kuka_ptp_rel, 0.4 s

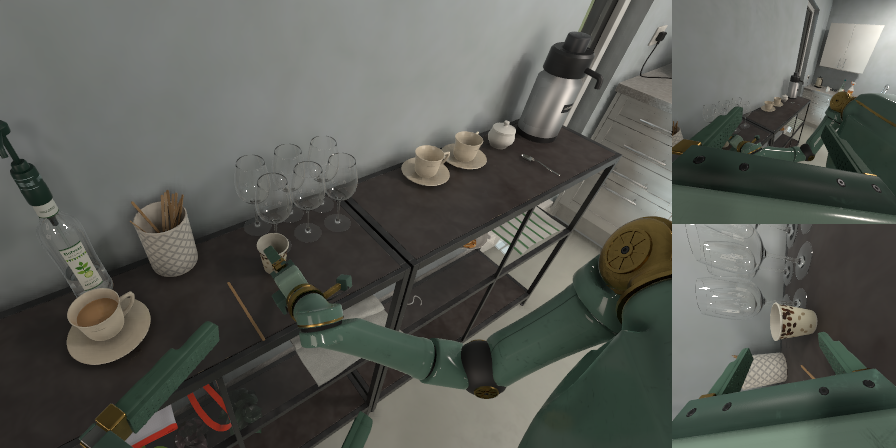R joints 23 -3 -3 89 -38 -79 -28, 576 -361 89, 58 -74 -34, -46 5 -89, 92. L joints 67 18 -21 90 -90 99 -72, 440 40 472, -28 -96 -7, -96 29 -8, 110. Torso joints 422. Camera 391 146 730, 11 -72 -69, -98 -20 5

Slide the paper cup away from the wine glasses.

R: PTP_REL {A1 3.36, A2 4.70, A3 -4.28, A4 -2.35, A5 11.26, A6 -10.35, A7 -30.66}
L: PTP_REL {A1 -0.12, A2 0.02, A3 -0.03, A4 0.01, A5 0.00, A6 0.00, A7 -0.10}
